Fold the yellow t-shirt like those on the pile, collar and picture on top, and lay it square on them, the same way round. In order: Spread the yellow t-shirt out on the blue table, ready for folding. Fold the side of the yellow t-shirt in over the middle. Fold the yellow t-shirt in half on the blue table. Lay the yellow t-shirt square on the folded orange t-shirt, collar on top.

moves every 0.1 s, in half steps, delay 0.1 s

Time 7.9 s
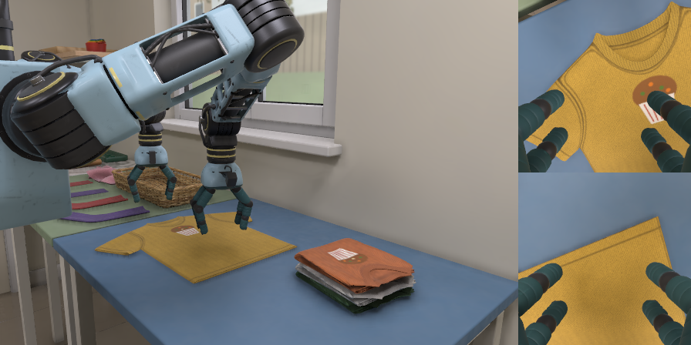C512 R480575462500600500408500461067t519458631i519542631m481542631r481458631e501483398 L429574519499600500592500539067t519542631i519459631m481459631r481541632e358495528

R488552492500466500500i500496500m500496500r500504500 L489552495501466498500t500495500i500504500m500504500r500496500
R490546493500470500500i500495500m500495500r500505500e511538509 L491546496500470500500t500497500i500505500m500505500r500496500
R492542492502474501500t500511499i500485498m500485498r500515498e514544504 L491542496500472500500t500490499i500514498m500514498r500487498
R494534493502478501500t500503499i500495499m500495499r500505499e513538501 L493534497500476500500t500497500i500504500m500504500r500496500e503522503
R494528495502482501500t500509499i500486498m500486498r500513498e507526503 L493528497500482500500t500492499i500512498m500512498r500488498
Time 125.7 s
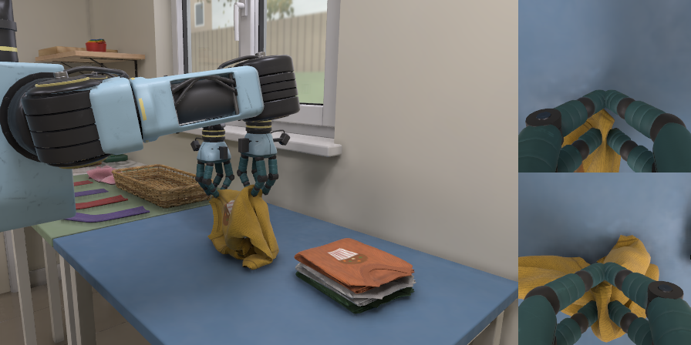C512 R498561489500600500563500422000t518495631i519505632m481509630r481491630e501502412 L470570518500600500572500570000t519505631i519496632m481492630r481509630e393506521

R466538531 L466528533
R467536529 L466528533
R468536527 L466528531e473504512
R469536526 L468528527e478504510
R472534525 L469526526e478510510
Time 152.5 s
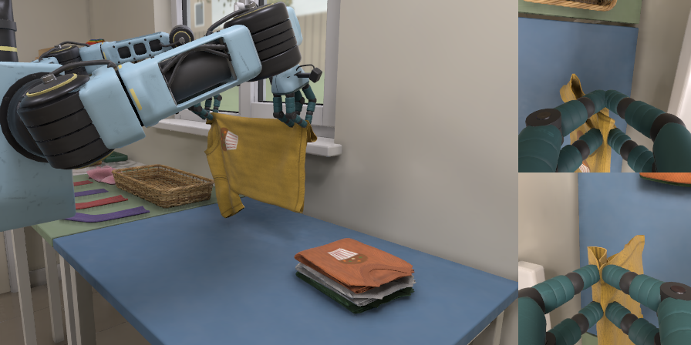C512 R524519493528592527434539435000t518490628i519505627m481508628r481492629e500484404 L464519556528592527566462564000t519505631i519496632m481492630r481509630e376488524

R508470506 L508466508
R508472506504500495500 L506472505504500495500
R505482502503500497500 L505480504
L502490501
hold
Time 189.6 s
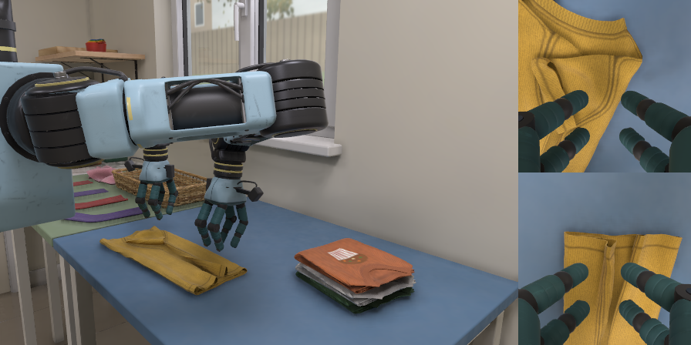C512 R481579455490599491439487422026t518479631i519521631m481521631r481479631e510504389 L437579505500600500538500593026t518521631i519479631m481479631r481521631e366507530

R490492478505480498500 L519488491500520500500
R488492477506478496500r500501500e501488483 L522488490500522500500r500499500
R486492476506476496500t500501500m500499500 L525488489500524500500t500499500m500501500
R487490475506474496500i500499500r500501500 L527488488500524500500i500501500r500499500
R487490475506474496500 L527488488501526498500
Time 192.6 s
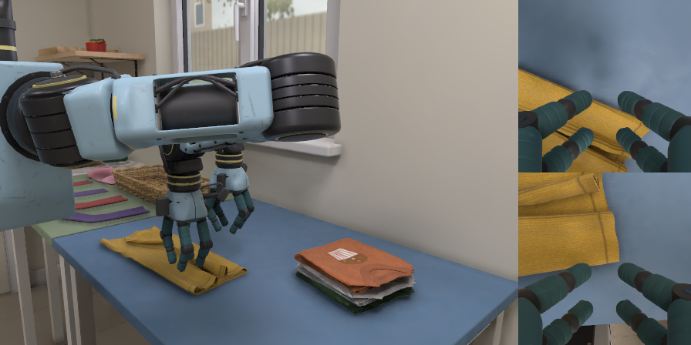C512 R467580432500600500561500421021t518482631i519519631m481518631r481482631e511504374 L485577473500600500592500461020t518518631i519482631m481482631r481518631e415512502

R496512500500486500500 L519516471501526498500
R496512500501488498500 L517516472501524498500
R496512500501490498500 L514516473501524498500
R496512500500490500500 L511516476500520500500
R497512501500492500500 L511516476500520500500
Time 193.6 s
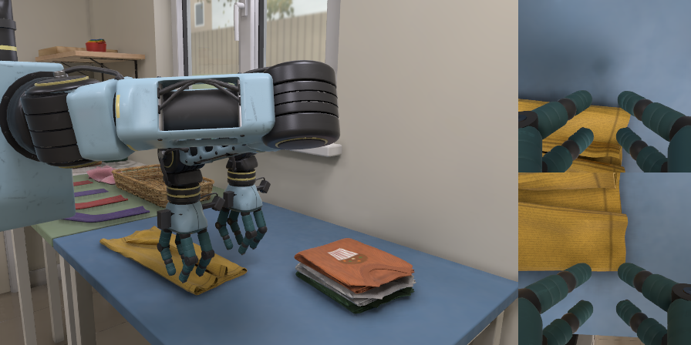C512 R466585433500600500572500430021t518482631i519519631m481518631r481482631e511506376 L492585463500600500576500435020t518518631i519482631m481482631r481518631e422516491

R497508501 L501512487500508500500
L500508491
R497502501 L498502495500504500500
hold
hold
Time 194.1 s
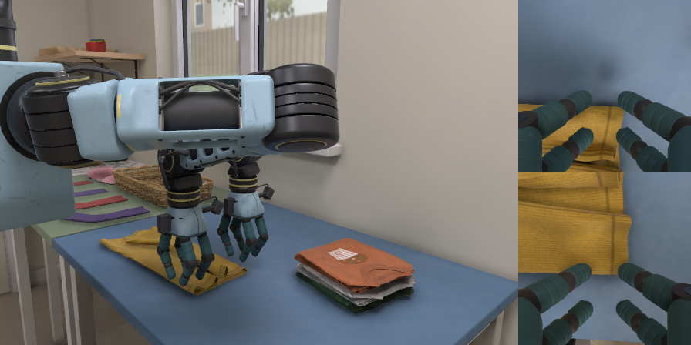C512 R466587433500600500572500431021t518482631i519519631m481518631r481482631e511507377 L492587460499600500573500431020t518518631i519482631m481482631r481518631e422517489

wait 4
R496498500
hold
L497498501
hold
hold
R497504501 L496504500
R497510501 L496508500
R497516501e500500509 L496516500
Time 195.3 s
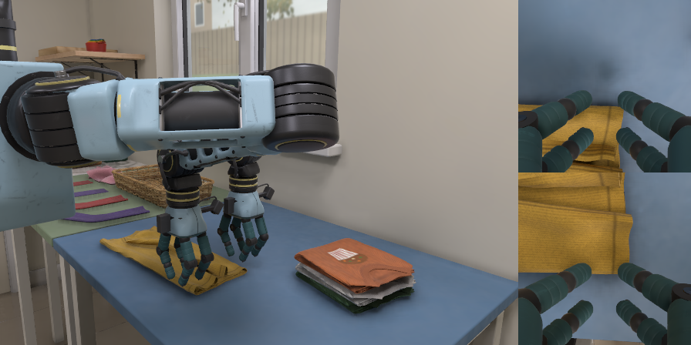C512 R466587433500600500572500431021t518482631i519519631m481518631r481482631e511507377 L492587460499600500572500431020t518518631i519482631m481482631r481518631e422518489

R498522499 L496522498
R498526499 L496526498
R498528499 L496528498
R498522499 L496522498
R498516499 L496518498
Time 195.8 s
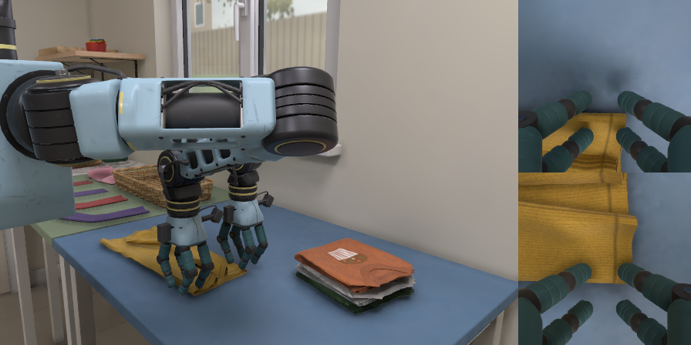C512 R466592433499600500572500431021t518482631i519519631m481518631r481482631e511509379 L492592460499600500572500431020t518518631i519482631m481482631r481518631e422520488

R497510501
hold
Lm500499501
Ri500499501
R498502499i500500501 Lr500499500
Rt500505498i500493498m500493498r500507498 Lt500497499i500506498m500506498r500493498
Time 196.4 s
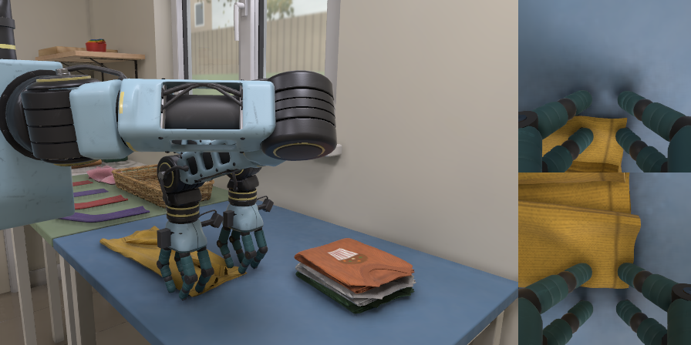C512 R466593433500600500572500431020t518482631i519518631m481518631r481482631e511509379 L492593460499600500572500431020t518518631i519482631m481482631r481518631e422521488

Rt500510497i500486495m500486495r500514495 Lt500498500i500502500m500501500r500499500
Rt500512496i500482493m500482493r500518493 Lt500496499i500507498m500508498r500492498
Ri500487495m500487495r500513495 L496502498501500498500t500502501i500498501m500499501r500501501
Rt500504499i500495499m500495499r500504499 Lt500497499i500506498m500507498r500493498
Rt500502500i500499500m500500501r500500501 Lt500501501i500497501m500497501r500503501
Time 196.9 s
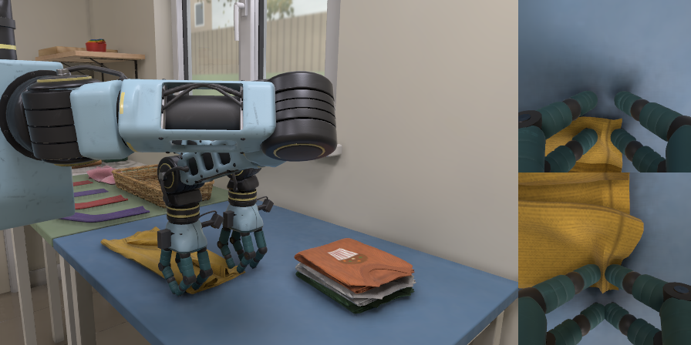C512 R466594433500600500572500431002t518490629i519508628m481506627r481494627e511510379 L492594460500600500572500431014t518516630i519486630m481486630r481513630e422521488

Rt500500501i500501501m500502502r500498502 Li500498501r500504501
Ri500502502m500503502r500497502 Lm500496502r500506502
Ri500502501 Lt500499499i500501500m500500501r500499500
Rt500498501i500503502m500504502r500496502 Lt500495498i500507497m500506498r500492497
Ri500504502m500505502r500496502 Lt500498499i500502499m500501500r500497499
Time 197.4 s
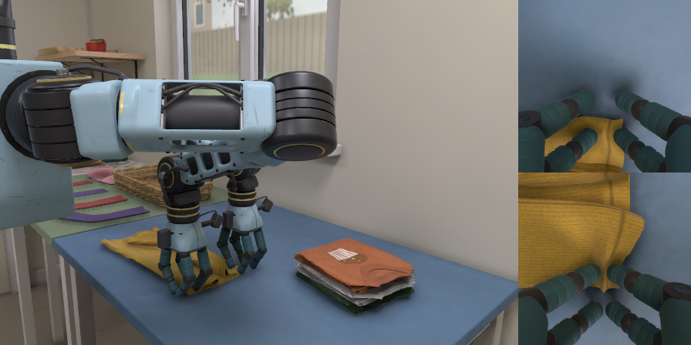C512 R466594433500600500572500431004t518489630i519510629m481509629r481491629e511509379 L492594460500600500572500431014t518516630i519485630m481486630r481515631e422521488

Rt500497502 Lt500492497i500512495m500512495r500488495
Ri500504503 Lt500487495i500520491m500521490r500480490
Ri500504502 Lt500484492i500524487m500525486r500475486
Rt500498501i500504502 Lt500504502i500496503m500499501r500501501
Rt500498501i500505502 Lt500498500i500503499m500509497r500491497
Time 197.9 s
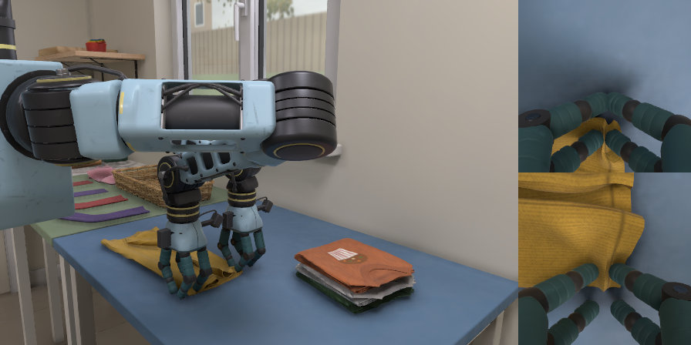C512 R466593433500600500572500431008t518487631i519512631m481513631r481487631e511509379 L492594460500600500572500431000t518509629i519495627m481491629r481508628e422521488

Rt500502499i500498500m500496499r500503499 Lt500505503i500494504m500498502r500502502
Rt500506498i500493498m500491497r500508497 Lt500497499i500505498m500508497r500492497
Rt500507497i500491496m500490496r500509496 Lt500502502i500494503m500495502r500505502
Rt500505498i500493497m500493497r500507497 L497500501t500498500i500503500m500504499r500496499
Rt500508497i500489495m500492496r500509496 Lt500500502i500495503m500495502r500504502
Rt500510496i500486494m500489495r500512495 Lt500497499i500505499m500505499r500494498
Ri500485493m500488494r500513494 Lt500501501i500496502m500499502r500501502
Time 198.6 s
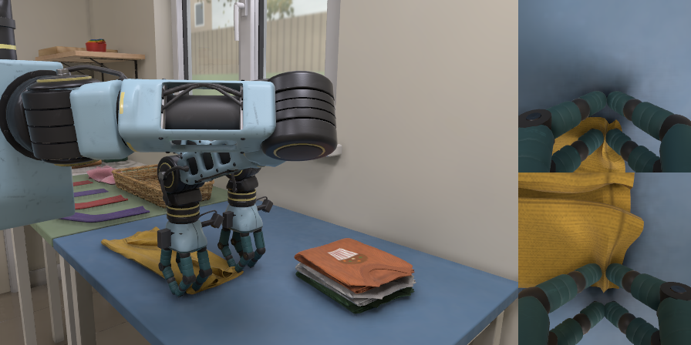C512 R466594433500600500572500431001t518491630i519509630m481506629r481494628e511509379 L492594460500600500572500431000t518508630i519494630m481492629r481509630e422521488

Lt500496499i500506498m500505499r500494498
Rt500515492i500477487m500480489r500519489 Lt500498501i500501501m500501501r500498501
Rt500519490i500472483m500475485r500524485 Lt500497501i500503501m500502501r500497501
Rt500519489i500472482m500475484r500524484 Lt500496501m500498501r500502501
Lt500495500i500504500
Ri500472482 Lt500493499i500506499
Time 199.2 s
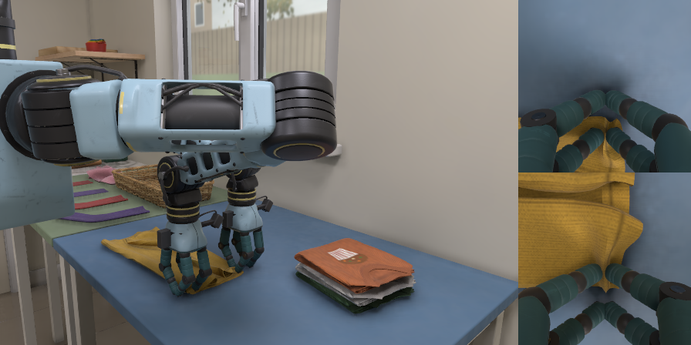C512 R466594433500600500572500431001t518491630i519508630m481505629r481495628e511509379 L492593460500600500572500431000t518507632i519493632m481492631r481509631e422521488

Lt500494497i500509496m500506498r500492497
Lt500486493i500521489m500518492r500480491
Lt500479487i500531479m500528483r500470482
Lt500477485i500533476m500531480r500467479
Lt500478486
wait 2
R498498499498500499500 L498498499
R498496499499500497500 L500496500499500497500
R499492497497500497500 L501492498497500497500
R501490498495500496500 L501490498495500496500
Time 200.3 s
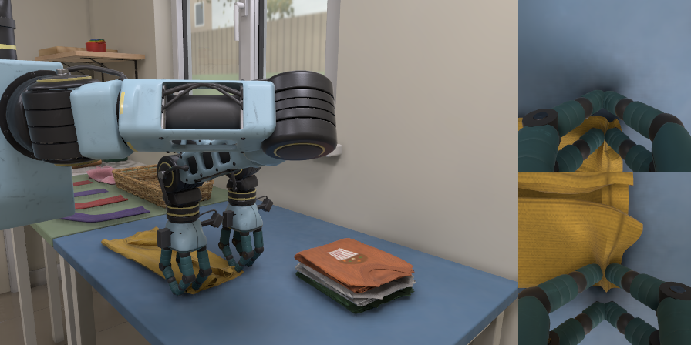C512 R466593433500600500572500431001t518491630i519508630m481505629r481495628e511509379 L492593460500600500572499431000t518504631i519494632m481492630r481508631e422521488

R502488496494500495500 L502488496494500495500
R504488495494500493500 L502486495494500493500
R506486492493500490500 L506486492493500490500
R509486489491500490500 L508486488491500490500
R514484484488500488500 L513486486488500488500
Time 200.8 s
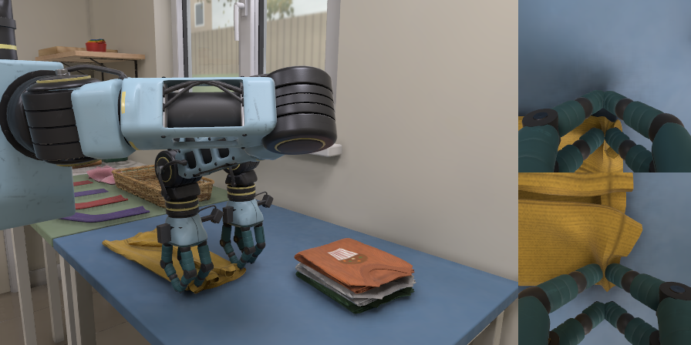C512 R468590431506600495572492431001t518491630i519508630m481505629r481495628e511507381 L494590458506600495572492431000t518504631i519494632m481492630r481508631e421520491

R516484483486500487500 L514484482486500487500
R514482484488500488500 L514482484488500488500
R509480489491500490500 L509480489491500490500
R503476493 L505476494
R499472497 L499470497
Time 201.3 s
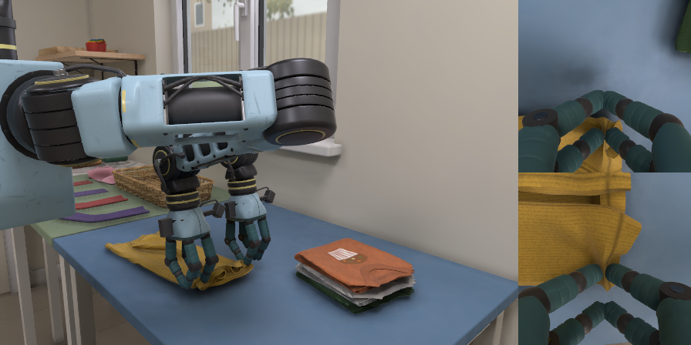C512 R471587428513598488571482432001t518491630i519508630m481505629r481495628e511505382 L497587455513598487571482432000t518504631i519494632m481492630r481508631e420519493

R498466499500500500500 L498466499500500500500
R497464501 L496462500501500503500
R494462504501500503500 L495460502
R491462505503500503500 L491462505503500503500
R486462511503500503500 L485462513505500504500
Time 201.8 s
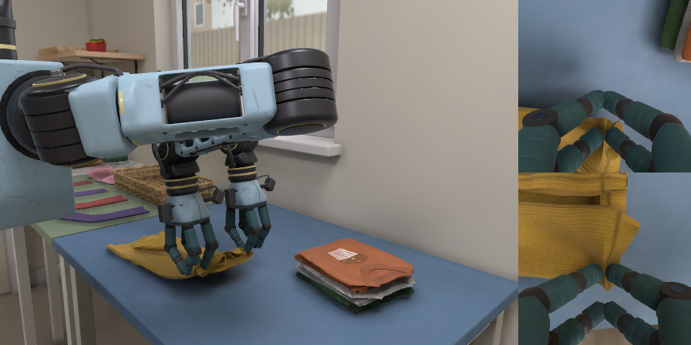C512 R470579429512599488571483432001t518491630i519508630m481505629r481495628e511502380 L496579456512598488571483432000t518504631i519494632m481492630r481508631e420516494

R479462517505500504500 L478462519505500504500
R472462525505500504500e496478518 L472462525505500504500
R467464529504500506500e492476527 L466462531506500505500
R463464534504500506500e495480531 L464464532506500507500
R463466534506500507500e492484532 L461466533506500507500
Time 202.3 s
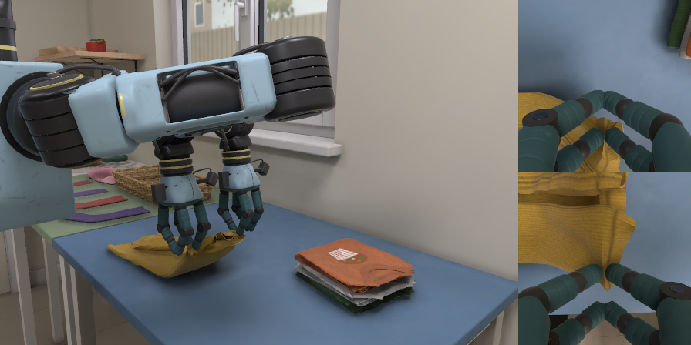C512 R465571434509599492572488432001t518491630i519508630m481505629r481495628e510497384 L491571461509599492572488431000t518504631i519494632m481492630r481508631e417511499

R464470532 L464470532504500506500
R465474530505500504500 L465472530504500506500
R465476530505500504500 L465476530504500506500
R466478531505500504500 L466476531505500504500
R467478529505500504500 L467478529505500504500
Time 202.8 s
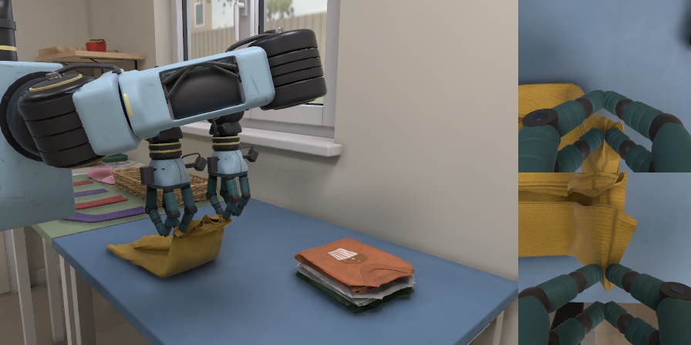C512 R459566440506600495572492431001t518491630i519508630m481505629r481495628e508495390 L484566467505600495572492431000t518504631i519494632m481492630r481508631e413508504

R468480527505500504500 L468480527
R468482527505500504500 L468482527503500503500
R468484527 L468482527503500503500
R468484527503500503500 L468484527503500503500
R471486526503500503500 L469486526503500503500
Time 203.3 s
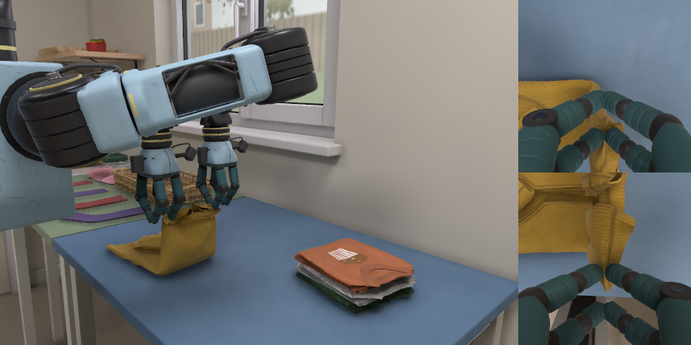C512 R451562447503600498572496431001t518491630i519508630m481505629r481495628e506493398 L477562474503600497572496431000t518504631i519494632m481492630r481508631e407504511

R472488525503500503500 L472488525503500503500
R472488523503500503500 L472488523503500503500
R473490521 L473490521503500503500
R476492520 L475492522
R477494518504500502500 L478492519501500503500e484488511
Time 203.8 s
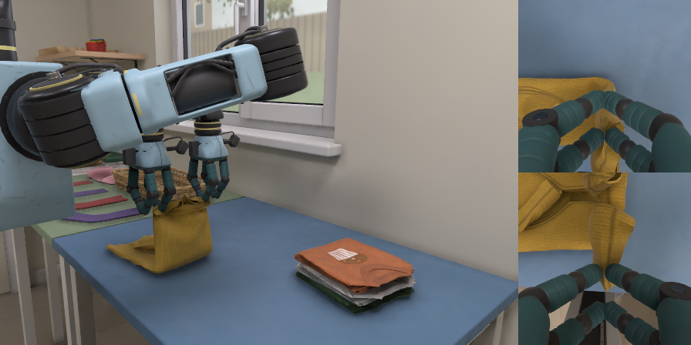C512 R446560452501600499573499431001t518491630i519508630m481505629r481495628e503492404 L472560479501600499572499431000t518504631i519494632m481492630r481508631e403503514

R479494517 L481494518
L485496509
L491498505502500501500
hold
L498498499
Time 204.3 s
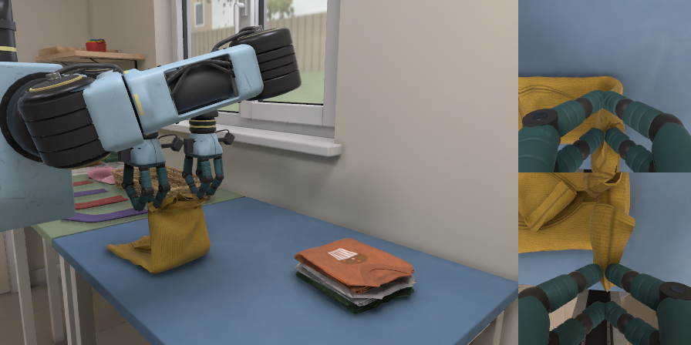C512 R443559454500600500572500431001t518491630i519508630m481505629r481495628e502492407 L469559482500600500572500431000t518504631i519494632m481492630r481508631e401501516

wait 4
L499500497
hold
hold
hold
R494500504 L495498502
R490500509 L490500507
R484500511 L486500511
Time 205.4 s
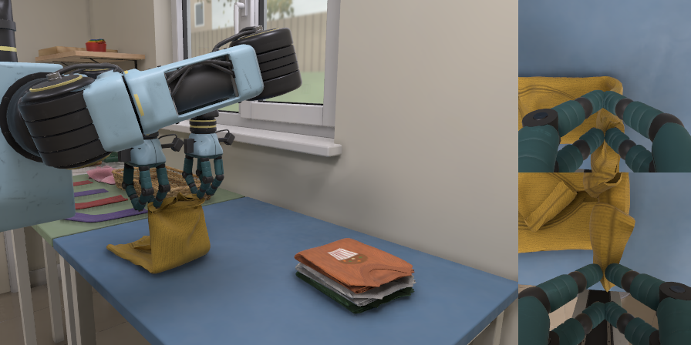C512 R443559455500600500573500431001t518491630i519508630m481505629r481495628e502492408 L469559482500600500572500431000t518504631i519494632m481492630r481508631e400501516

R484502512 L484502512
R481504513e486496522 L481504513
R480506515 L480506515
R479506517 L477506516
R477508518 L476508520
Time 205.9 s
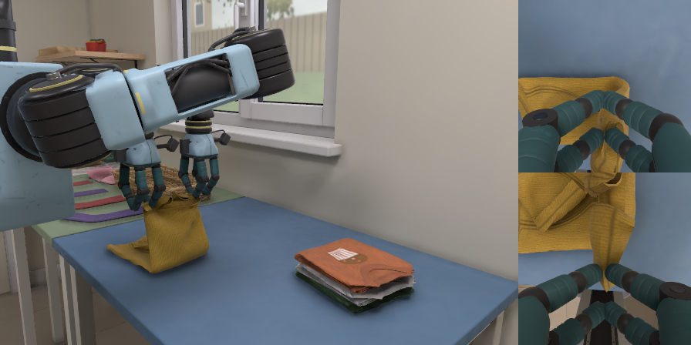C512 R440560458500600500573500431001t518491630i519508630m481505629r481495628e499492412 L466560485500600500572500431000t518504631i519494632m481492630r481508631e396502519

R476510520 L476510520
R476512520 L475512522
R473514521 L473516521
R473518521 L472518523500498500500
R472524523 L472522523
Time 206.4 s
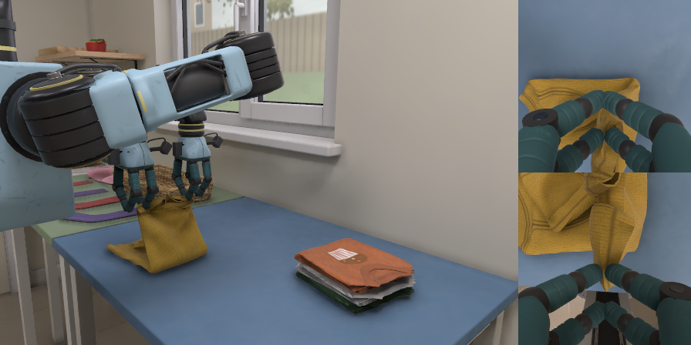C512 R435562462500600500572500431001t518491630i519508630m481505629r481495628e495493418 L461562489500600500572500431000t518504631i519494632m481492630r481508631e392503522

R472528523502498501500 L472528523
R472532523 L471532522
R472534523 L470534524
R472536523 L472536523
R473534521500500500500 L473536521
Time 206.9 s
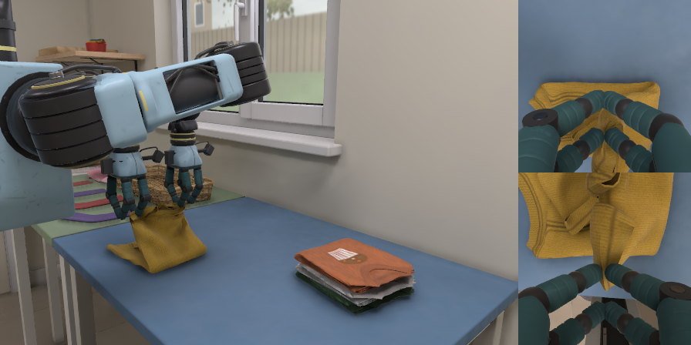C512 R430568467500600500573500432001t518491630i519508630m481505629r481495628e491496425 L455568494500600500573500432000t518504631i519494632m481492630r481508631e385505525

R474534519 L473534521
R475532517 L474532519
R477530518 L477530518
R479530517 L479528517
R479528517 L480528515
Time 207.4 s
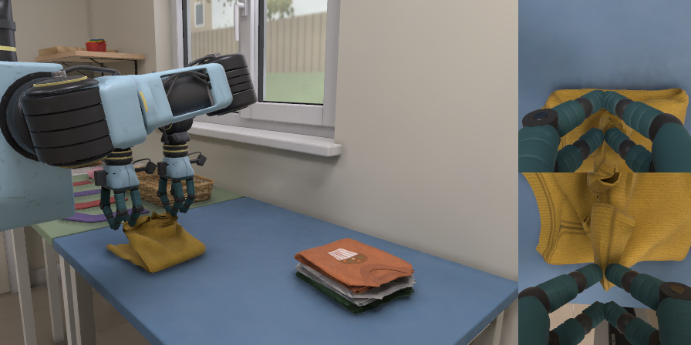C512 R424576472500600500573500432001t518491630i519508630m481505629r481495628e485500431 L450576499500600500573500432000t518504631i519494632m481492630r481508631e379509527

R480526515 L480526515
R482524512 L481524513
R484524511 L484522512
R487520510 L487520510
R488518508 L488518508
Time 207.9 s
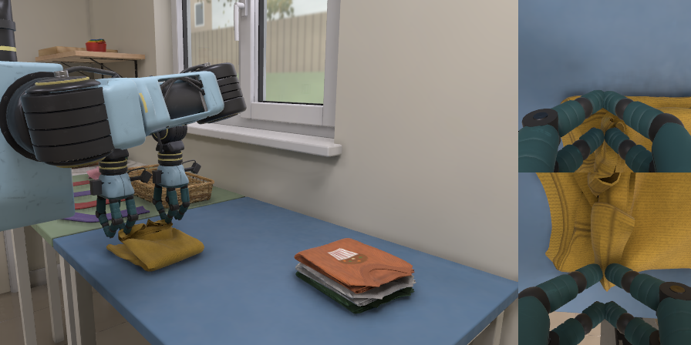C512 R420582475500600500573500432001t518491630i519508630m481505629r481495628e480504435 L446582503500600500573500432000t518504631i519494632m481492630r481508631e375511529

R491512505 L491512505
hold
hold
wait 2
R501498498
R502498496 L502498496
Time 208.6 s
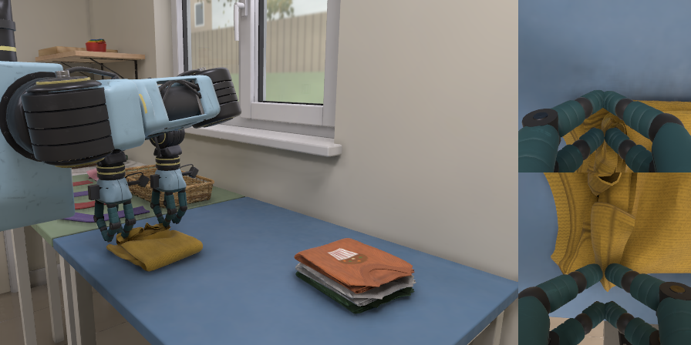C512 R418584477500600500573500432001t518491630i519508630m481505629r481495628e478506436 L444584504500600500573500432000t518504631i519494632m481492630r481508631e374512529

R503498497
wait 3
Rt500519490 Li500532477r500468479
R499498497t500512494i500480489m500484491r500516491 Lt500487492i500523485m500522487r500477486
Rt500499499i500498498m500501499r500499499 Lt500503498i500503495m500503497r500496496
Rt500490501i500510501m500514502r500487502 Lt500514500i500487499m500490500r500510500
Rt500489501i500513501m500515502r500486502 Lt500515500i500485500m500487501r500513500
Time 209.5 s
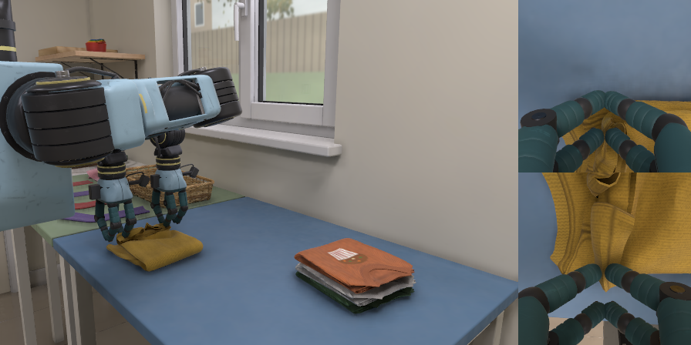C512 R419584477500600500573500432004t518488630i519509629m481508629r481492629e479505436 L444584504500600500573500432000t518508630i519493630m481491629r481509630e374512529

Rt500489501i500514502 Lm500486502r500514501
Rt500495501i500507501 Lm500493501r500507501
Rt500499501i500502501r500497501
Rt500501500 Li500499500
R498500499 L498498499r500499500
R497498501 L497498501
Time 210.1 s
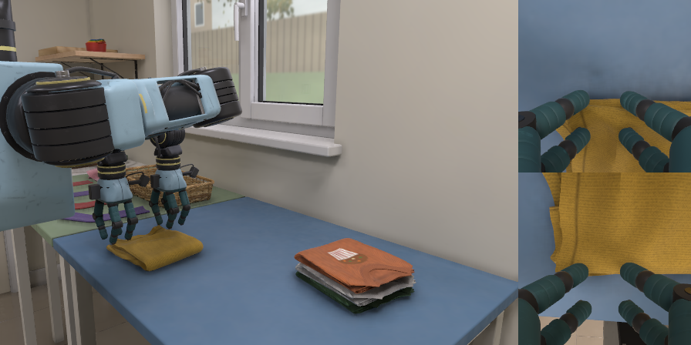C512 R419584477500600500573500432025t518479631i519520631m481520631r481480631e479505436 L444584504500600500573500432024t518520631i519480631m481480631r481521631e374512529

R494498504 L495498502
R489496506500502500500 L491496505500502500500
R485496509 L488496508
R482496512500504500500 L484496511500502500500
R481496513 L484496511500502500500
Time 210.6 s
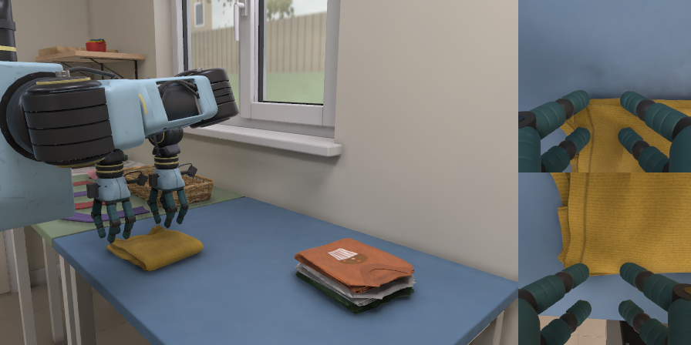C512 R417584479500600500573500431024t518480631i519520631m481520631r481480631e477506437 L443584506500600500572500431024t518520631i519480631m481480631r481520631e372512529

R486496511 L488496508
R488496508502502501500 L491496505500502500500
L495496502
hold
hold
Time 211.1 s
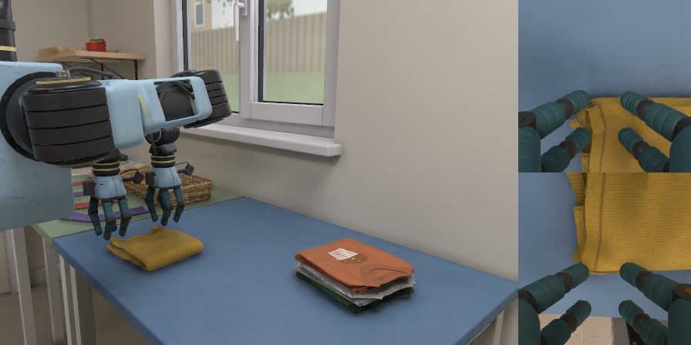C512 R414583481500600500571500430024t518480631i519520631m481520631r481480631e474506439 L440583508500600500572499430024t518520631i519480631m481480631r481520631e369512530

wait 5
R500504496t500499500i500501500r500499500 L502502496502502501500i500499500r500501500
R501508494500502500500t500498500m500502500r500498500 L505508494t500501500i500498500m500499500r500502500
R503512493 L506512492
R503516493500502500500i500501500 L506516492500502500500i500499500
R503518493500502500500 L505518494m500499500
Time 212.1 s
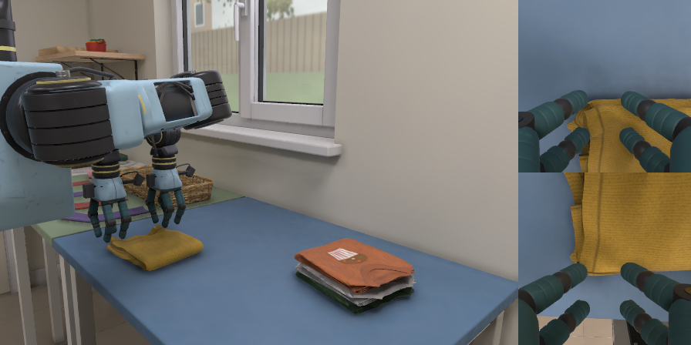C512 R414585480500600500571500429027t518478631i519521631m481522631r481478631e474507439 L441585507500600500571500429026t518521631i519478631m481479631r481522631e370512529

R501522494 L502520495500502500500
R500522496 L502522496
R501524498 L502524496
R501522498 L501524498
R501522498 L499522497
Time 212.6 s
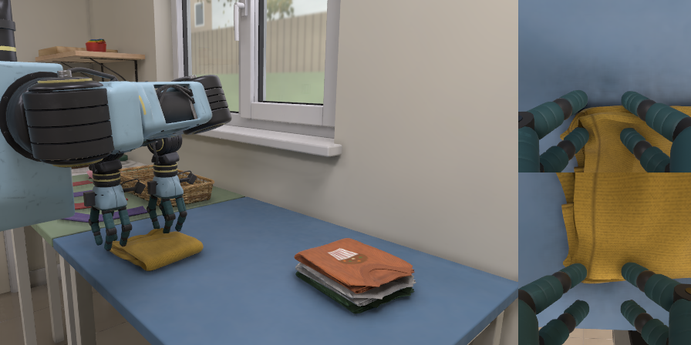C512 R415590480500600500570500429027t518478631i519522631m481522631r481478631e474509439 L442590506500600500570500429027t518521631i519478631m481478631r481522631e372515529

R499520497 L499520497
R499518497 L499516497
hold
hold
L500506500
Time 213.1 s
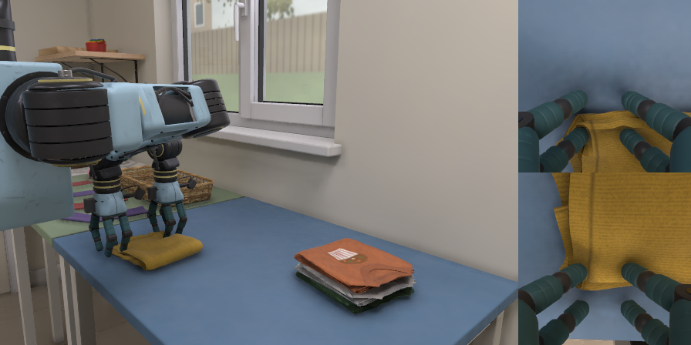C512 R415593480500600500570500429027t518478631i519521631m481522631r481478631e473511439 L442593506500600500570500429027t518521631i519478631m481478631r481521631e372516529

hold
Rt500502500i500496499m500496499r500505499 L498506499t500499500i500503499m500504499r500497500
Rt500507498i500489496m500489497r500512496 Lt500495498i500509497m500510497r500492498
Rt500511496i500482493m500482494r500518493 Lt500498500i500503499m500504499r500498500
Rt500511496i500483494r500516494 Lt500495499i500508498m500508498r500492498
Rt500510497i500485495m500487495r500513495 Lt500501501i500500501m500500501r500499501
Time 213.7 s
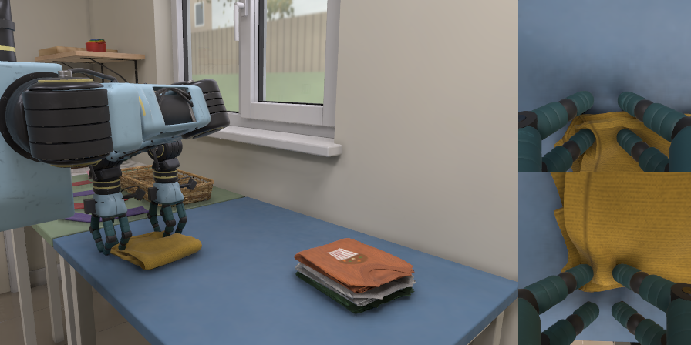C512 R415593480500600500570500429006t518487628i519509627m481508627r481493626e473511439 L442593506500600499570499429018t518518630i519484629m481484630r481519630e372516529

Rt500505500i500493499m500495499r500505499 Lt500495499i500508498m500508498r500491498
Rt500504500i500495499m500496499r500504499 Lt500501501i500497501m500498501r500502501
Rt500503500i500496500m500497500r500502500 Lt500495499i500506499m500507498r500493499
Rt500501500i500499500m500500501r500500501 Lt500501501i500496502m500496502r500501502
Rt500500501i500501501m500502502r500498502 Lt500497499i500504499m500504499r500496500
Lt500502501i500497502m500497502r500504502
Rt500500501i500501501m500502501 Lt500496499i500505498m500506498r500496499
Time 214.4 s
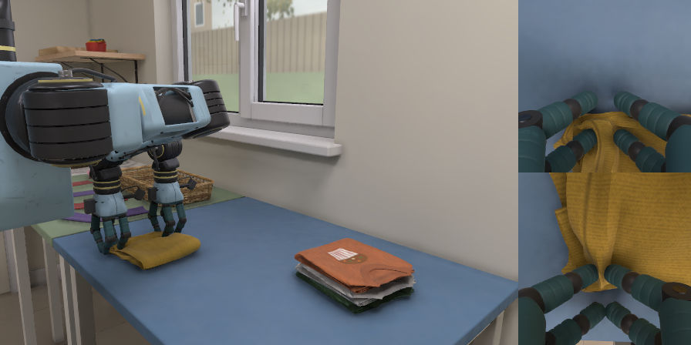C512 R414593480500600500570500429003t518489629i519508628m481509629r481492628e473511439 L442593506500600499570500429011t518515630i519488629m481487630r481516630e372516529

Rt500499501i500502502m500502501r500498502 Lt500492497i500512495m500512495r500488496
R501502498m500503501r500498502 Lt501500500i500500501m500501500r500500501
Rt500502500i500498500m500498500r500502500 Lt500498500i500505499m500505499r500494499
Rt500503499i500496499m500496499r500505498 Lt500502501i500497502m500499501r500501501
Ri500497499r500504498 Lt500495498i500507497m500508497r500492498
Rt500501500i500499500m500499500r500501500 Lt500501501i500499501m500500501r500500501
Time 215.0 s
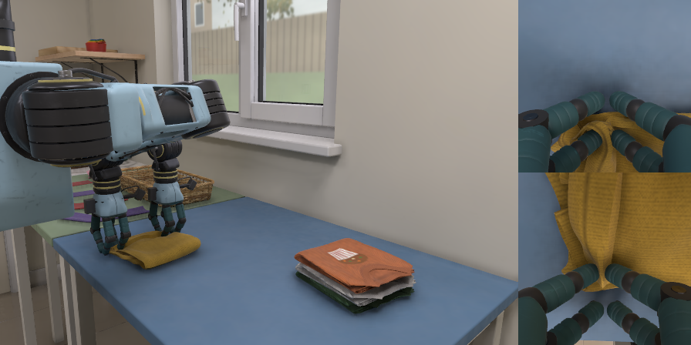C512 R414593480500600500570500429002t518489630i519508629m481509629r481492629e473511439 L442593506500600500570500429002t518511629i519493629m481491629r481512629e372516529

Rt500504499i500495498m500496498r500504498 Lt500497499i500506498m500507497r500493498
Rt500508497i500489496m500490496r500509496 Lt500502502i500498502m500500501r500500501
Lt500495498i500508497m500510496r500490497
Ri500490496m500492496 Lt500501500i500499501m500501500r500499500
Rt500507498i500491496m500493497 Lt500494498i500508497m500510496r500490497
Rt500506498i500492497m500494497r500507497 Lt500501501i500498501m500501500r500500501
Rt500511496i500486493m500488494r500513494 Lt500496499i500506498m500508497r500492498
Rt500513494i500482490m500484491r500517491 Lt500501501i500499501m500501500r500500501
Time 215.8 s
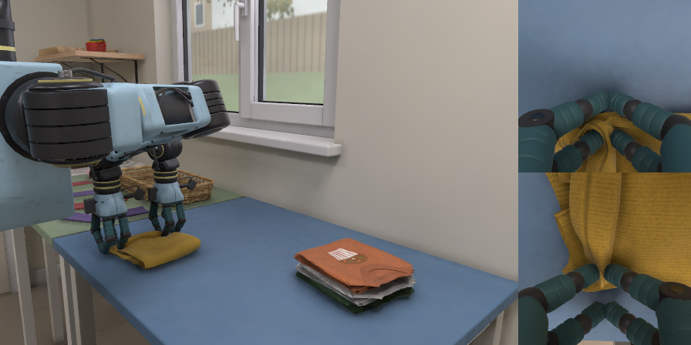C512 R414593480500600500570500429001t518490630i519507629m481506628r481494628e473511439 L442593506500600500570500429000t518509630i519496629m481493630r481512629e372516529

Lt500494498i500509497m500510496r500490497
Ri500482491m500484492 Lt500500501i500500501m500501499r500499500
Ri500483491m500485492r500515492 Lt500494497i500508496m500510495r500490496
Lt500499500i500501500m500502500r500499500
Rt500518491i500475485m500478486r500522486 Lt500494497i500509496m500510496r500490497
Rt500519490i500474484m500476485r500524485 Lt500498501i500501502m500496502r500504502
Ri500473483m500475484r500524484
Lt500497501i500502501m500496501
Lt500495500i500504500
Lt500494499
Lt500493499
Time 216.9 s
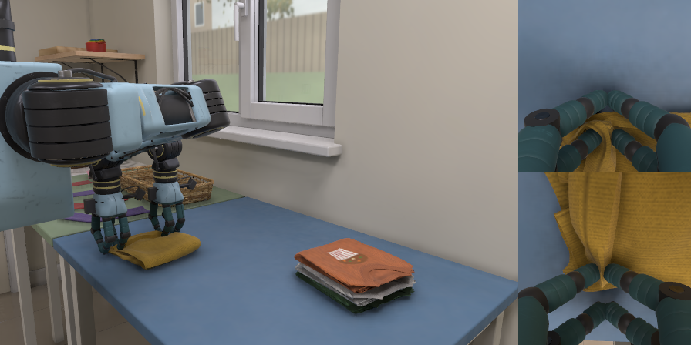C512 R414593480500600500570500429001t518490630i519507629m481506628r481496628e473511439 L442593506500600500570500429000t518508632i519495632m481490630r481513630e372516529

Li500504498m500500501r500502501
Lt500489494i500517491m500512495r500490496
Lt500481489i500529482m500524487r500478489
Lt500476484i500536474m500530480r500471483
Lt500477486
Lm500528481r500472484
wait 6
R502498496 L501500498
R504494495 L502496496
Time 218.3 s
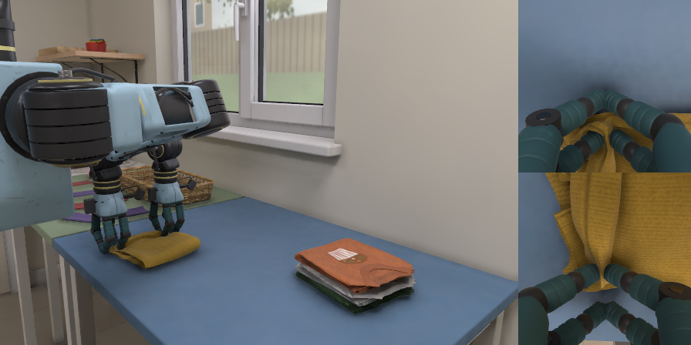C512 R414593480500600500570500429001t518490630i519507629m481506628r481496628e473511439 L442593506500600500570500429000t518505631i519495632m481494630r481511629e372516529

R504490495 L503490497
R505488494 L505486494
R506484492 L506482492
R509480489 L507480490
R510478487 L509478489e514486498
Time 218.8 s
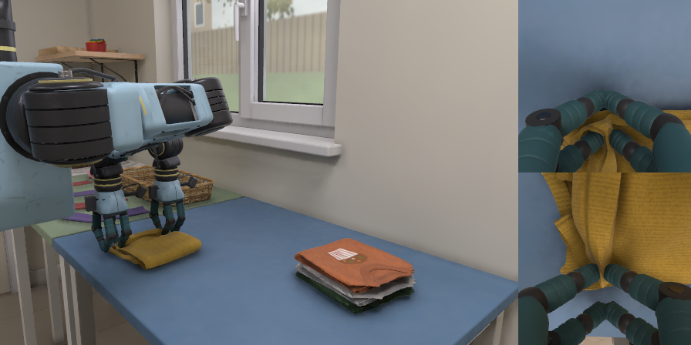C512 R415591479500600500570500429000t518490630i519507629m481506628r481496628e475510439 L443591506500600500570500429000t518505631i519495632m481493630r481510629e373515529

R512476488500498500500 L510476487
R514474484 L513474486500498500500
R516470483 L514470484
R518466480 L517466481
R521462477500498500500 L521462479500498500500
